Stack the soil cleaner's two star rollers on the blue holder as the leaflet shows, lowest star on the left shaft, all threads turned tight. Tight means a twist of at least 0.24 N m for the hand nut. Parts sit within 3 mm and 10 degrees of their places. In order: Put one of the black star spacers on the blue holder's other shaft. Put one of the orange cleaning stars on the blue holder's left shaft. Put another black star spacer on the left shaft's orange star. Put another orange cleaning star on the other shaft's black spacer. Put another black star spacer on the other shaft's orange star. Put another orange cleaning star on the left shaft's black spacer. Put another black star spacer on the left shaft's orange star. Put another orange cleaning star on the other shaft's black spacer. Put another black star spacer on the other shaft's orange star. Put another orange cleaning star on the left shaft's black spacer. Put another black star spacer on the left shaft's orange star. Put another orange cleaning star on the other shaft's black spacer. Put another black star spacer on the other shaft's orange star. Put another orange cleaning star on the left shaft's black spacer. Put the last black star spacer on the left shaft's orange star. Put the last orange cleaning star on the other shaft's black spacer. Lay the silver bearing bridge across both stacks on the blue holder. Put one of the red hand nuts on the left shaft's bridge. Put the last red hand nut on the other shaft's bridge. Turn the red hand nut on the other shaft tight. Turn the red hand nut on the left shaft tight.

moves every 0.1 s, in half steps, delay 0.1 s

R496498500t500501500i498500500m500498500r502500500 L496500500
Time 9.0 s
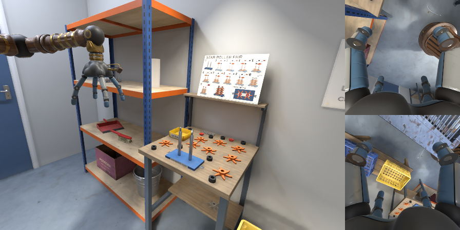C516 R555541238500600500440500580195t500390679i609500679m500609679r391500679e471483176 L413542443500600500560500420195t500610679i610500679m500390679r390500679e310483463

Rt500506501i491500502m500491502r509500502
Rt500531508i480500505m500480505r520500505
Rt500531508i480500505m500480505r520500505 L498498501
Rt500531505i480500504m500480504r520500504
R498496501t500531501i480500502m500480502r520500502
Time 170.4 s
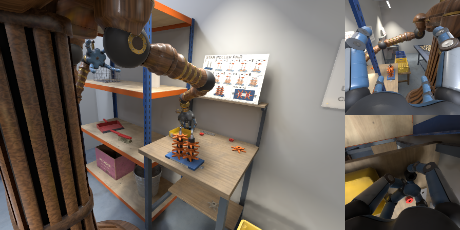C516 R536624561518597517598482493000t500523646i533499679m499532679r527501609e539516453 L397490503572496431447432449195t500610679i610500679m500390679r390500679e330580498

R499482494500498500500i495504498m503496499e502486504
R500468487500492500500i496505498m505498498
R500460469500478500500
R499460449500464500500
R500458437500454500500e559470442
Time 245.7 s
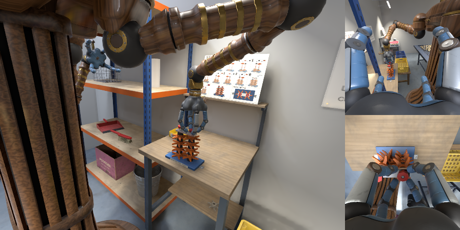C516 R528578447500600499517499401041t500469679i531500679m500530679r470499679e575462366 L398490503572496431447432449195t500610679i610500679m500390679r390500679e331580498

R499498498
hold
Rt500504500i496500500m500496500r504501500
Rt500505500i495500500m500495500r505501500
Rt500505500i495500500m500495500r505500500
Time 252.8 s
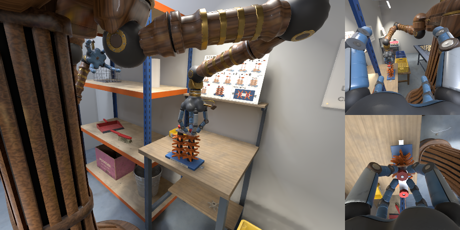C516 R528578447500600499402500478041t500470679i530500678m500530679r470500679e576467364 L398490503573496431447432449195t500610679i610500679m500390679r390500679e331580498

R499498498501406502500
R499498498502406499500
R499500498502406499500e497486508
R499500498500406500500
R499498498500406500500
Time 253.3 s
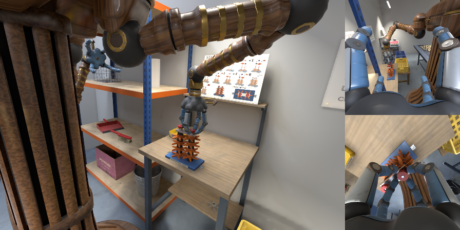C516 R528578447500600500449500414041t500470679i530500678m500530679r470500679e575464365 L398490503572496431447432449195t500610679i610500679m500390679r390500679e331580497

R499498498500408500500e498488505
R500498496500416500500
R499498498500450500500
hold
hold
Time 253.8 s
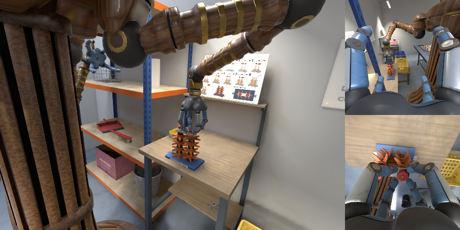C516 R528578447501600499523499403041t500470679i530500678m500530679r470500679e575461366 L398490503573496431447432449195t500610679i610500679m500390679r390500679e331580498

hold
hold
Rt500503500i497500500m500497500r503500500
Rt500505500i496500500m500495500r505500500
Rt500505500i496500500
R498500496500502500500t500505500i496500500m500495500r505500500
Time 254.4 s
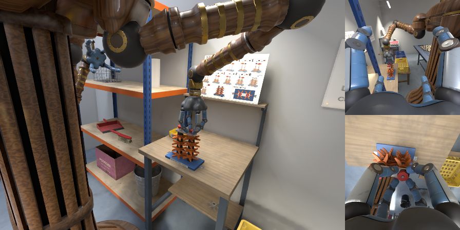C516 R528578447500600499522499403033t500474679i527500679m500527679r473500679e575461366 L398490503572496431447432449195t500610679i610500679m500390679r390500679e331580498

R500500496500508500500t500504500i496500500m500495500r505500500
R501498497500516500500t500501500i495500500m500499500
R499498498500546500500t500504498i495501498m500495498r505500498e502502499
R499500498500578500500t500510495i488501493m500487493r513500493
R499500498500592500500t500515492i480501488m500479488r520500488e503512496
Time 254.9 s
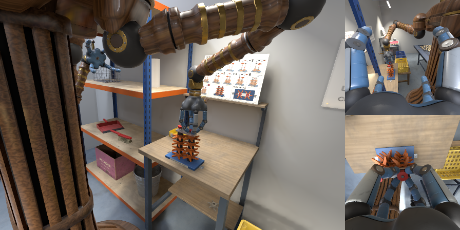C516 R528578447500600499496499400029t500476679i524499679m500525679r476500679e575462366 L398490503573496431447432449195t500610679i610500679m500390679r390500679e331580498

R499498498500596500500t500515492i480501488m500479488r520500488
R499498498500596500500
R498498496500594500500e503512496
R498496496499594498500i481500489
R498496496499594498500t500514492
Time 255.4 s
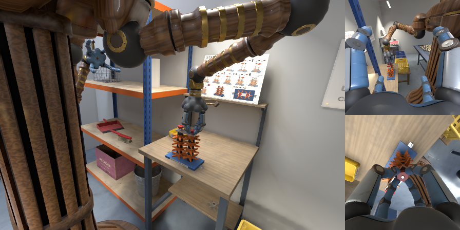C516 R529579447500600499414500450026t500478678i523500678m499523678r477500678e576466364 L398490503572496431447432449195t500610679i610500679m500390679r390500679e331580497

R496496497500594500500e502514495
R496496497500594500500
R496496497500594500500e502512499
R497496499500594500500
R497496499500594500500
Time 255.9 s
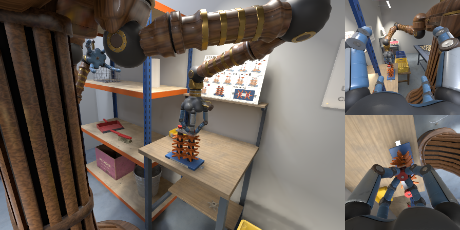C516 R529579447500600500404500529026t500478678i523500678m499523678r477500678e576469362 L398490503572496431447432449195t500610679i610500679m500390679r390500679e331580498

R496496497500594500500e501516497
R497496499500594500500
R497496499500594500500e501514497
R497496499500594500500
R497496499500594500500
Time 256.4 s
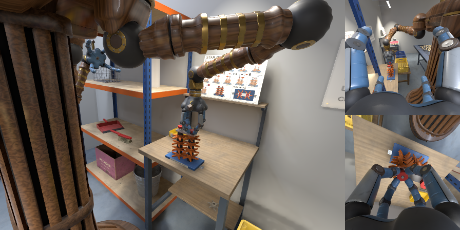C516 R529579447500600500464500593026t500478678i523500678m499523678r477500678e577474361 L398490503573496431447432449195t500610679i610500679m500390679r390500679e330580498

R497496499500596500500e502516499
R497496499500596500500
R497496499500594500500
R497496499500594500500e501518497
R497496499500594500500
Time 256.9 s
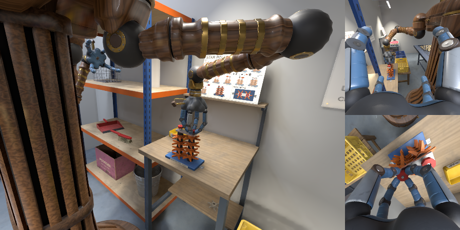C516 R529579446500600499552500586026t500478678i523500678m499523678r477500678e577480359 L398490503572496431447432449195t500610679i610500679m500390679r390500679e331580498

R497496499500594500500i481499490m502480489e501516497
R499496498500594500500
R499496498500594500500
R499494498502594499500e497522495
R499496498502594499500
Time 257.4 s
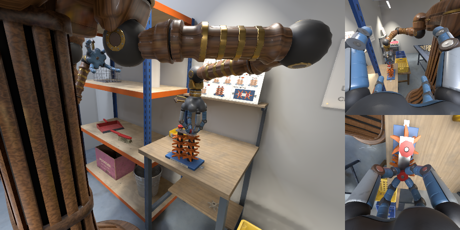C516 R528579446500600500600500503026t500478678i523499678m500523678r478500678e577487357 L398490503573496431447432449195t500610679i610500679m500390679r390500679e331580498

R498494501500594500500e499522498
R500494500500586500500
R499496498500550500500
R499494498500516500500
hold
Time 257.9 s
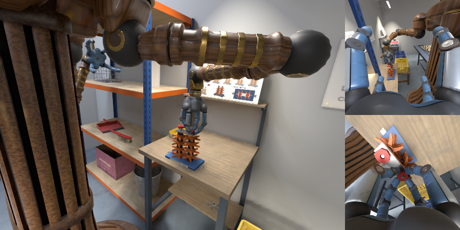C516 R528579446500600500585500447026t500478678i523499678m500523678r478500678e577492356 L398490503572496431447432449195t500610679i610500679m500390679r390500679e331580497

hold
Rt500510495i486500493m500486493r514500493
Rt500503498i496500498m500496498r504500498
R499496498500498500500t500499500i501500500m500501500r499500500
R499496498500496500500t500499500i501500500m500501500r499500500
R499496498500494500500t500499500i502500500m500502500r499500500
R499498498500484500500t500498499i502500499m500502499r498500499e501490506
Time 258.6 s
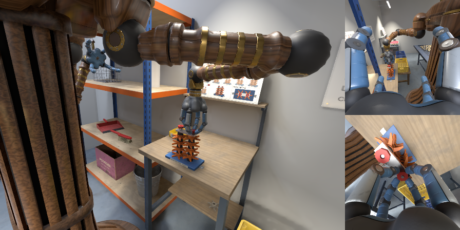C516 R528578447500600500586500448030t500475679i525499679m500525679r475500679e577492356 L398490503572496431447432449195t500610679i610500679m500390679r390500679e331580497

R499498498500452500500t500495500i505500500m500505500r495500500
R499498498500422500500t500495500e503478510
R497500499500408500500
R497500499500406500500i501501500r498500500e503474510
R499498498501406502500 Le501500502
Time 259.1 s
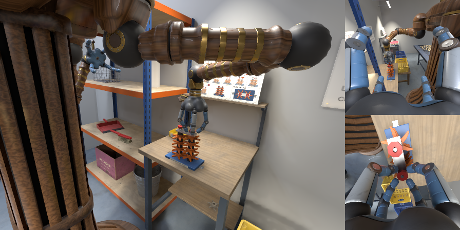C516 R529578447500600499600500499040t500470679i530499678m500530679r471500679e577487357 L398490503573496431447432449195t500610679i610500679m500390679r390500679e331580498

R499498498500406500500
R498500496500406500500e500478509
R499498498500406500500
R499498498500406500500
R499498498501406502500e498484505
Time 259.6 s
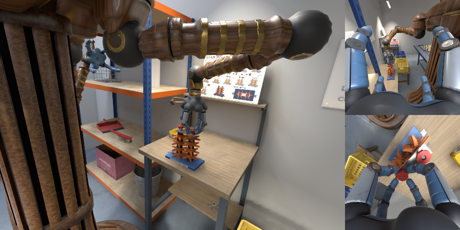C516 R528578446500600499562500578041t500470679i530500678m500530679r470500679e577480359 L398490503572496431447432449195t500610679i610500679m500390679r390500679e331580498

R499498498501406502500
R499498498500406500500e500480509
R499498498500406500500
R499500498500406500500e499480512
R499500498500406500500
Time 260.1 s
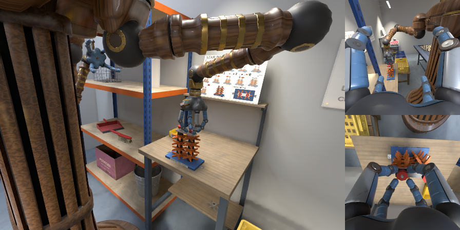C516 R528578447500600499468500595041t500470679i530500678m500530679r469500679e577474361 L398490503572496431447433449195t500610679i610500679m500390679r390500679e331580497

R499498498500406500500
R499498498500406500500e499482507
R499498498500406500500
R499498498500406500500e499482507
R499500498500406500500
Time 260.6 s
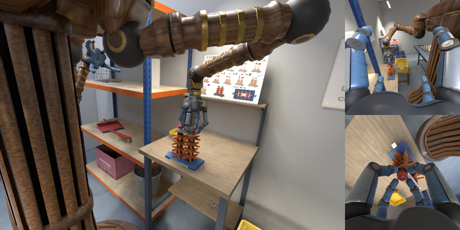C516 R528578447500600499405500533041t500470679i530500678m500530679r469500679e576469363 L398490503572496431447432449195t500610679i610500679m500390679r390500679e331580498

R498500496500406500500e499484507
R499498498501406502500
R499498498501406502500e498486505
R499498498500406500500
R499498498502406499500e495486509
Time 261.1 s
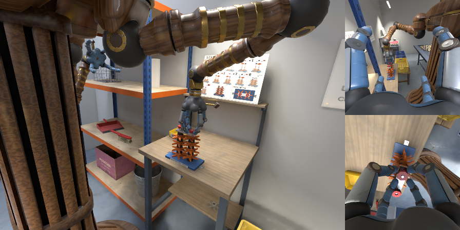C516 R529578447500600499416499445041t500470679i530500678m500530679r469500679e576465364 L398490503572496431447432449195t500610679i610500679m500390679r390500679e331580497

R499500498502406499500
R498498496500406500500
R498498496500406500500e499486507
R499500498501406502500
R499498498501416502500
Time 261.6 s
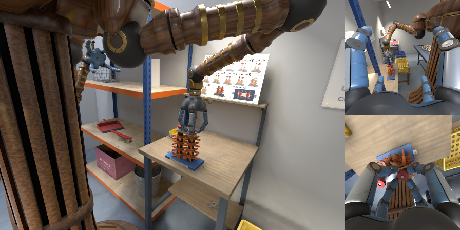C516 R528578447500600500492500400041t500470679i530500678m500530679r469500679e575462366 L398490503572496431447433449195t500610679i610500679m500390679r390500679e331580497

R501498497500452500500
R501498497500484500500
R499500498500498500500e498496505
hold
hold
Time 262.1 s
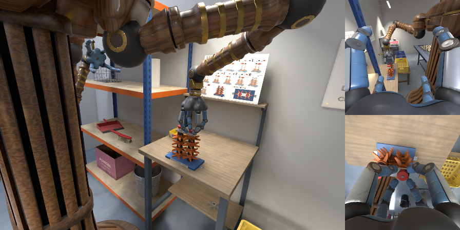C516 R528578447500600499523500403041t500470679i530500678m500530679r469500679e575461366 L398490503573496431447432449195t500610679i610500679m500390679r390500679e331580498

Rt500503500i498500500m500497500r503500500
Rt500504500i492500500m500495500r504500500
R499498498500502500500t500504500i496500500r505500500
R499498498500504500500t500504500i496500500m500495500r505500500
R499500498500508500500t500504500i500499500m500495500r505500500
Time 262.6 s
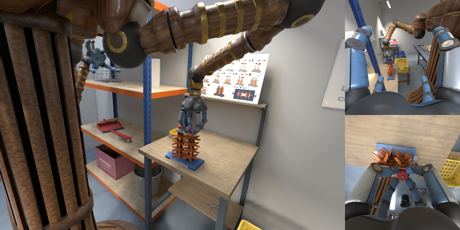C516 R528578447500600499522499402032t500474679i526500679m500526679r474500679e575461366 L398490503573496431447432449195t500610679i610500679m500390679r390500679e330580498

R499500498500516500500t500502500i499500500m500498500r502500500
R499500498500546500500t500505497i490500495m500490495r509500495
R499500498502580499500t500512493i480501490m499481489r518500490e503510496
R499498498502594499500t500518489i472501483m499472482r526500483
R499498498500596500500t500520488i469501481m500469480r530500481
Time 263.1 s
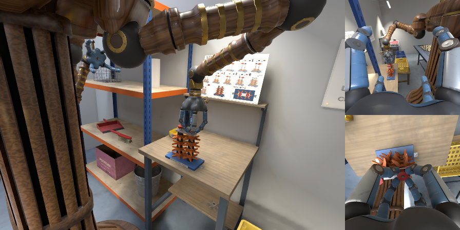C516 R528578447500600500477500403026t500477678i523500678m500523678r477500678e575463365 L398490503572496431447432449195t500610679i610500679m500390679r390500679e331580498

R499496498500596500500i470500481e502512499
R499496498499594498500m501470481
R497496499499594498500
R499496498500596500500i471500482e501512497
R499496498500596500500
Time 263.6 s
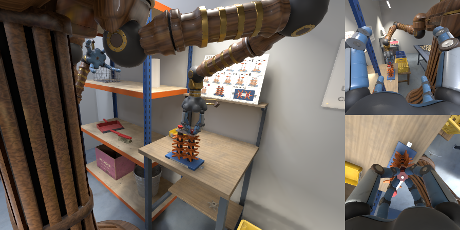C516 R529579447501600499413500451025t500478677i523500678m499523678r478499677e576467364 L398490503573496431447432449195t500610679i610500679m500390679r390500679e331580497

R499496498500596500500
R499496498500596500500e502514495
R497496499500594500500
R497496499500594500500
R499496498500596500500e502514495
